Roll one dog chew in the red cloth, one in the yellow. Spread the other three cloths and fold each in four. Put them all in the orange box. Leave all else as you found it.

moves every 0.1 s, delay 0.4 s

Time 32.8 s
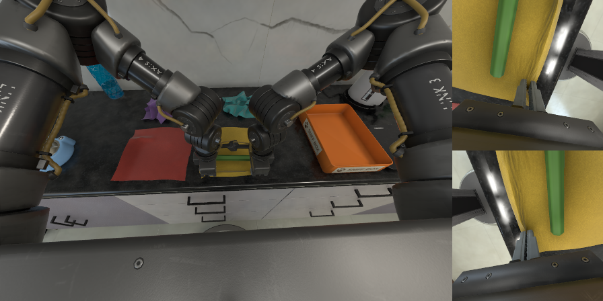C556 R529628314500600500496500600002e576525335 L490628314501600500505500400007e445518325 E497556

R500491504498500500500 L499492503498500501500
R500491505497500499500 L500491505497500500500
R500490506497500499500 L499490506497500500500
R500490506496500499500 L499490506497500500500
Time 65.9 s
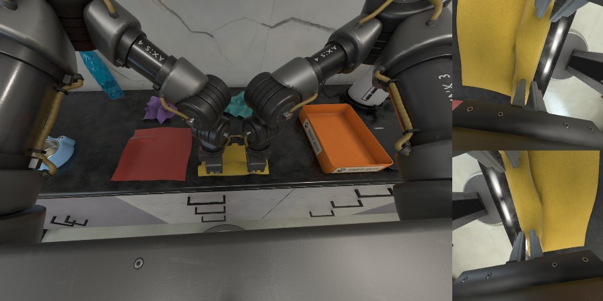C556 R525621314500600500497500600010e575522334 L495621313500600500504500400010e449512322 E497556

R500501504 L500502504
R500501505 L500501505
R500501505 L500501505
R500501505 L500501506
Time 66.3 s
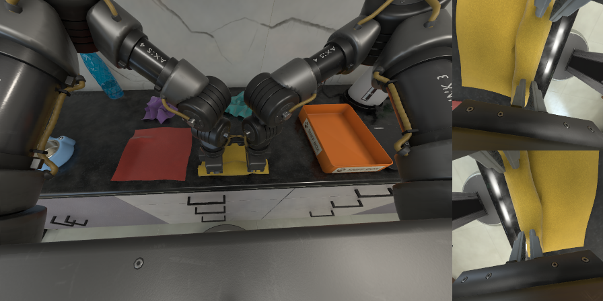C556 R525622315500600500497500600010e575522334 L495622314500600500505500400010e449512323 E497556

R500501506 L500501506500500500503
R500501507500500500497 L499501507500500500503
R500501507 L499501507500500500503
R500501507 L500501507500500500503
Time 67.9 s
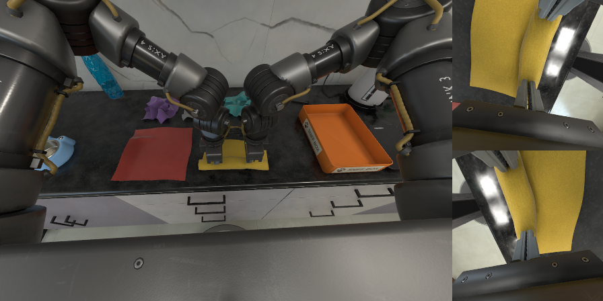C556 R525622324500600499497501600002e578524334 L495622323500600500504500400008e446514324 E497556

hold
hold
hold
R500501501 L500502502
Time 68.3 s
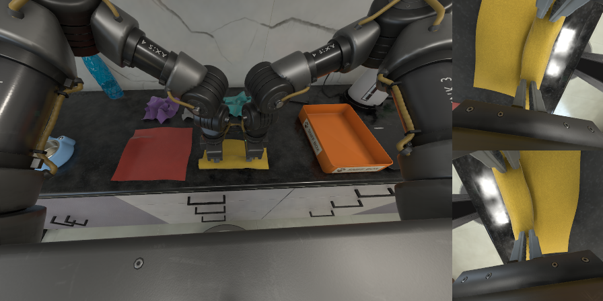C556 R525622326500600499497501600007e579524334 L495622325500600500504500400008e446514324 E497556

R500501504 L500502504
R500501506 L500501506
R500502507 L500502506
R500502507 L500502506
R500501506 L500502506
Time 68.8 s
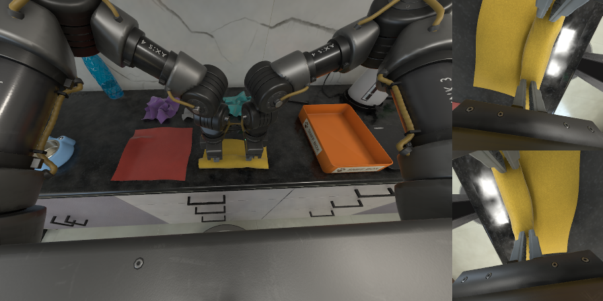C556 R525622327500600499497501600007e579524334 L495622326500600500504500400008e446514324 E497556

R500502506 L500502507
R500502507 L500502507
R500502508 L500502507
R500502507 L500502507
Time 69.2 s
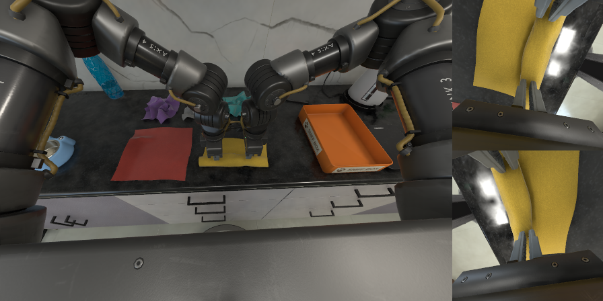C556 R525622329500600499497501600007e579524334 L495622328500600499504499400008e446515324 E497556

R500502507 L500502507
R500502507 L499502507
R500502506 L499502506
R500502504
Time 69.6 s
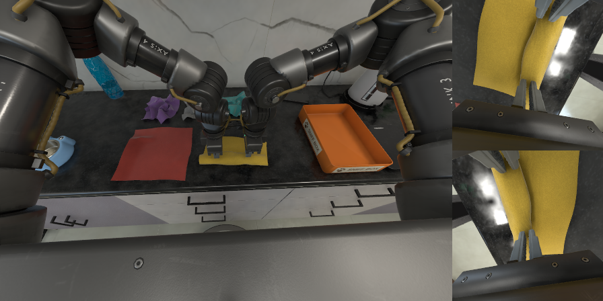C556 R525622331500600499497501600007e579525334 L495622330500600499504499400008e445515324 E497556

L500502502
hold
hold
R500502500499500499500 L500502500499500500500
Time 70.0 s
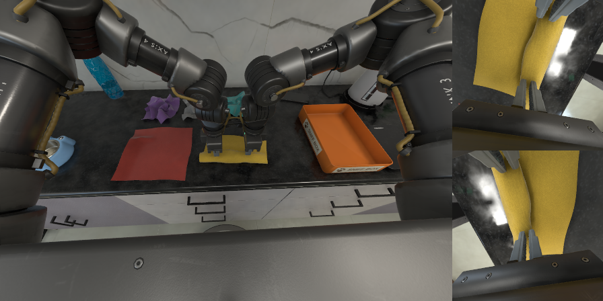C556 R525622333499600499497501600007e580525334 L495622332500600499504499400008e445515324 E497556

R500502497496500499500 L500502497496500500500
R500501495494500499500 L500502495494500500500
R500501494492500499500 L500502494492500500500
R501501493491500499500 L501501493491500500500
R501501492491500500500 L501501492491500500500
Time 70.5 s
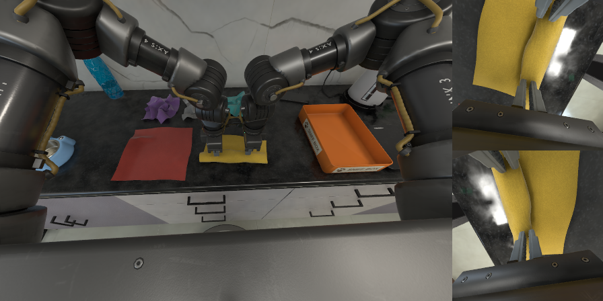C556 R525622332500600497497503600007e579525334 L495622331500600497504497400008e445516325 E497556

R501501492491500500500 L500501492491500500500
R500501493491500500500 L500501492490500500500
R500500493490500499500 L500500492490500499500
R500500493491500499500 L501500493491500499500
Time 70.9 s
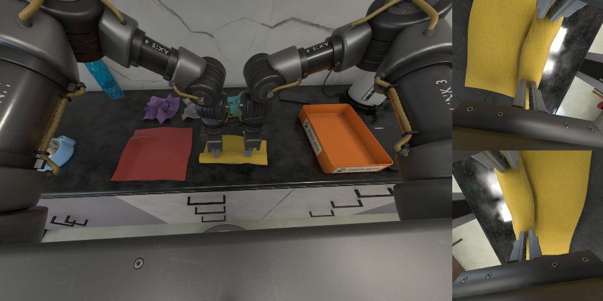C556 R525622330501599486498514599007e579526334 L495622329500599487504487401008e444517325 E497556

R500500492491500499500 L501500493491500499500
R501500493491500500500 L501500492491500500500
R501500493491500500500 L500500492491500500500
R501500493491500500500 L500500493491500500500
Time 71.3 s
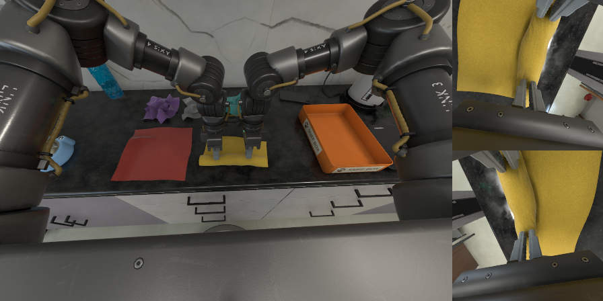C556 R525622327502597474498526597007e579528335 L495622326501597474504474403008e443520326 E497556

R500500493491500499500 L500500493491500499500
R500500493491500499500 L500500493491500499500
R500500496492500499500 L500501495492500500500
R500501500 L500501500
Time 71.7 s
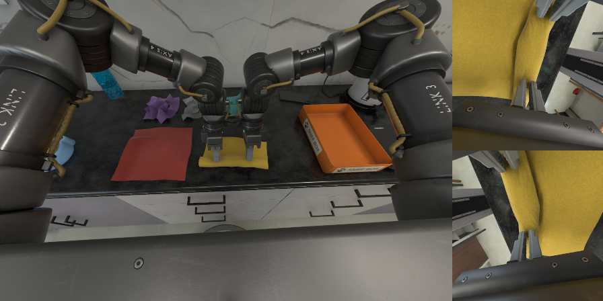C556 R525622324502593463498537593007e579530335 L495622323502593463504463407008e444523327 E497556

R500502504 L500502503
R500503504 L500503505
R500503505 L500503505
R499503505 L499503505
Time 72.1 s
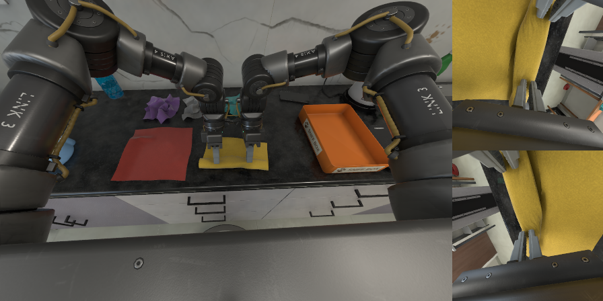C556 R525622323503588453498547588007e577532336 L495622322502589454504454412008e445525327 E497556

R500503505 L500503505
R500503505 L500504505
R500504506 L499504505
R500504506 L499504506
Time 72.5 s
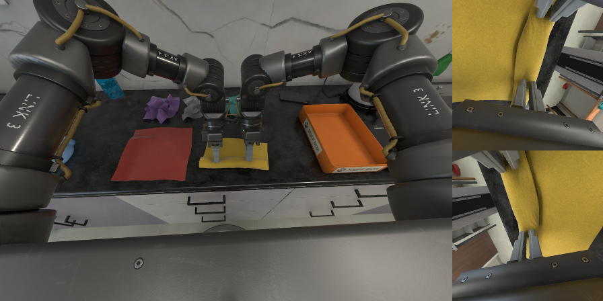C556 R525622325503588453498547588007e576532336 L495623324502589453504453412008e446526328 E497556

R500504506 L500505505
R500504505 L500505505
R499503505 L499504505
R499503505 L499504505
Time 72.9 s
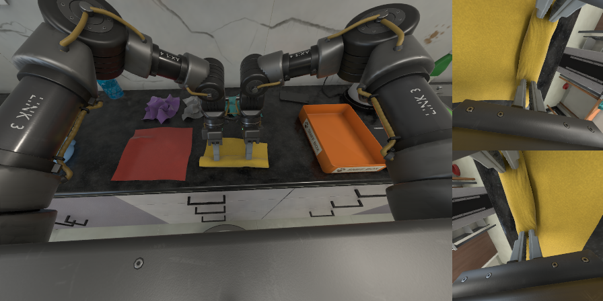C556 R525623327503588453498547588007e575533336 L495623326502588453504453412008e446526328 E497556

R500503505 L499504504
R500503503
L500502501
hold
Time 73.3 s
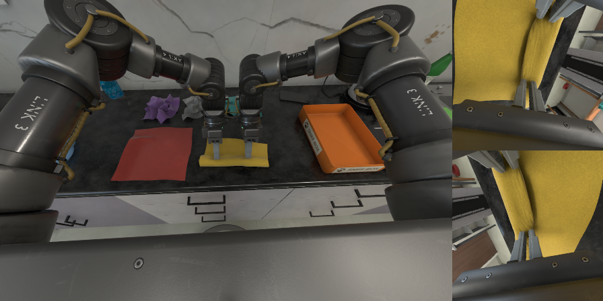C556 R525624329503588453498547588007e573533337 L495624328502588453504453412008e448527328 E497556

hold
R500497501 L500498500
R500493502500500501500 L500494501500500499500
R499489502 L500490501
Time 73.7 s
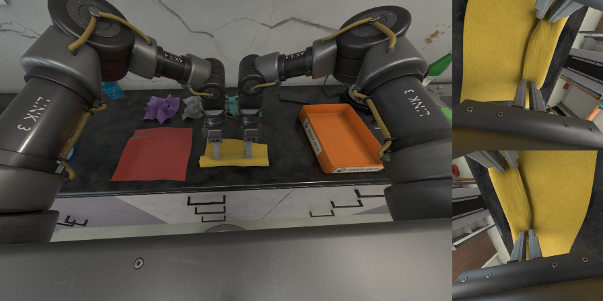C556 R525624330503588453498547588007e573533337 L495624329502588453504453412008e448527328 E497556

R499489500 L500489501
R500490495 L500490495
R501492490 L501492490
R501493485 L501493485
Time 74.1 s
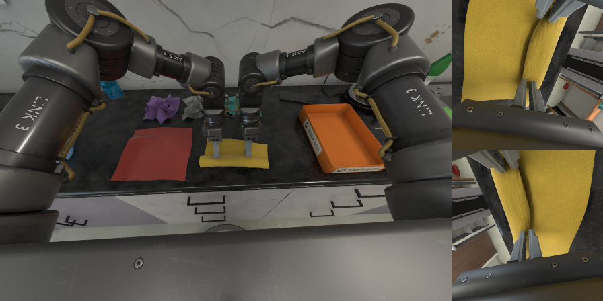C556 R525622330502588453498547588007e574532336 L495622329503588453504453412008e447526327 E497556

R500496483 L501495483
R500499486 L500499485
R501503490 L500503490
R500506495 L500506494
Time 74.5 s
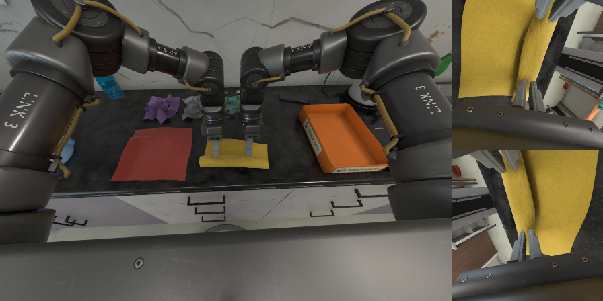C556 R525619327502588453498547588007e576530336 L495619326503588453504453412008e445524327 E497556

R500507496 L501506497
L500504498
L500502499
hold
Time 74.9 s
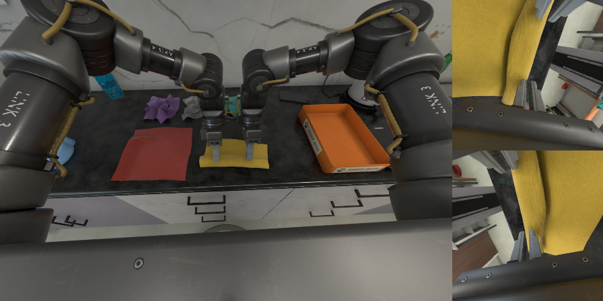C556 R525619323502588453498547588007e578531336 L495620321503588454504453412008e443524327 E497556

R500501500
hold
hold
L500501499
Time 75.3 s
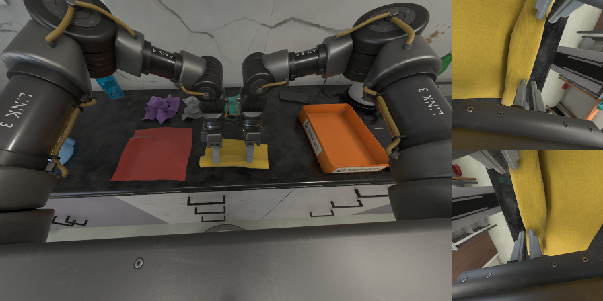C556 R525620322502588453498547588007e578532336 L495620321503588453504453412007e443525328 E497556

hold
L500501499499501500500
R500501499
hold
R500501501 L500502502
R500501504 L500502504
R500502505 L500503505
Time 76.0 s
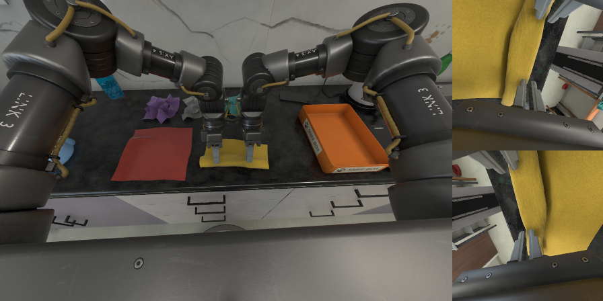C556 R525620322502588453498547588007e578532336 L495620321503588453503453412007e444525327 E497556

R500503505 L500504505
R500503505 L500504505
R500504506 L500505506
R500504506 L500505506
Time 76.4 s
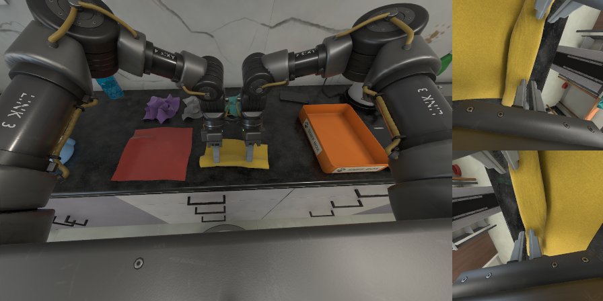C556 R525621323502588453498547588007e577532336 L495620322502588453503453412007e444525328 E497556

R500503505 L499504505
R500503505 L499503505
R500503505 L499504505
R500504506 L500504505
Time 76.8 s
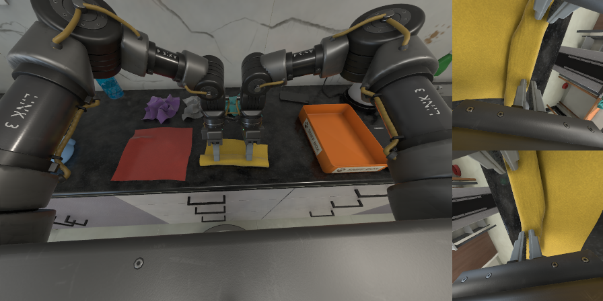C556 R525622325502588453498547588007e576533336 L496621324502588453503453412008e445526328 E497556

R500504506 L499505505
R499504505 L499505505
R499504505 L499505505
R499504506 L499505506
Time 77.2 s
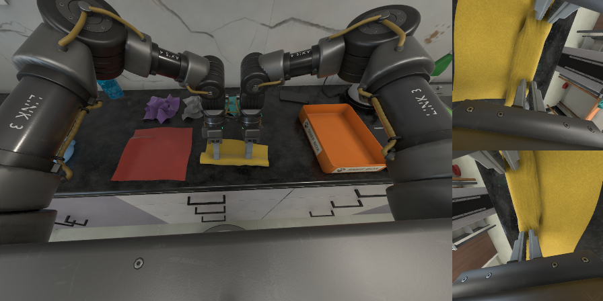C556 R525622327502588453498547588007e575533336 L495622326503588453503453412008e447526328 E497556

R500504506 L499505506
R500504506 L499504506
R500504505 L499504505
R500504505 L499504505
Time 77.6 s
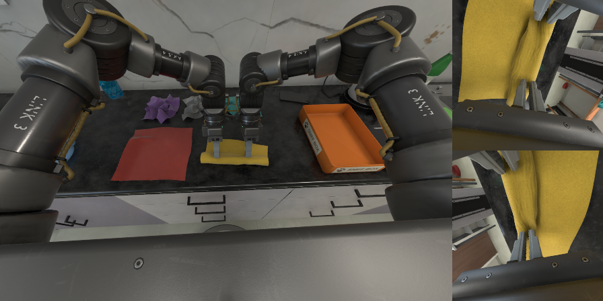C556 R525623330502588453498547588008e574533337 L495622328503588453503452412008e448527328 E497556

R500504505 L499504505
R500504506 L499504506
R500504506 L499504506
R500504506 L499504506
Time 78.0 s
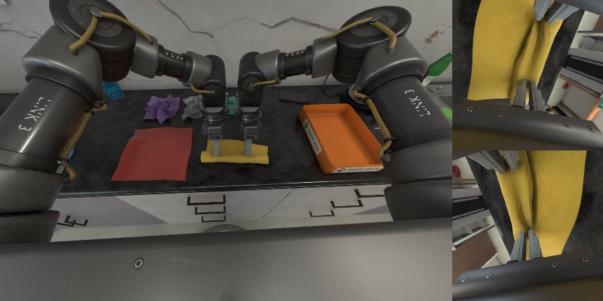C556 R525623332502588453498547588008e572534337 L495623331503588453503452412008e449528328 E497556

R499504505 L499504505
R499504505 L499505505501500501500
R500504505 L499505506
R500504506 L499505506
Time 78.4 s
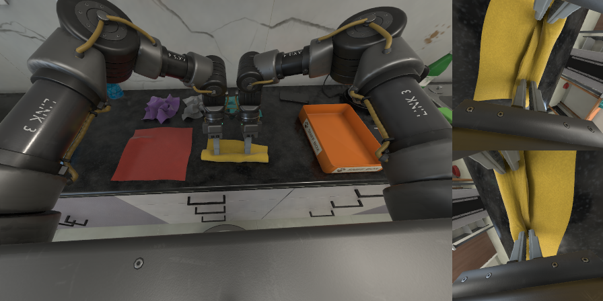C556 R525624334502588453498547588007e571534337 L495624333503588452503452412008e451528328 E497556

R500504505 L500505505
R500502503 L500503503
hold
hold
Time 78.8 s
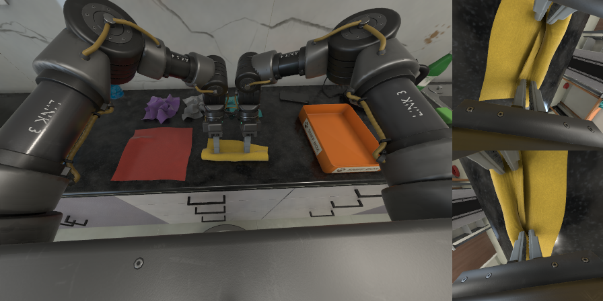C556 R525625336502588453498547588007e569535337 L495624335502588453503453412008e452529328 E497556

hold
hold
R499495501501500500503 L500495501501500499503
R499490502503501499497 L500490502503501499497
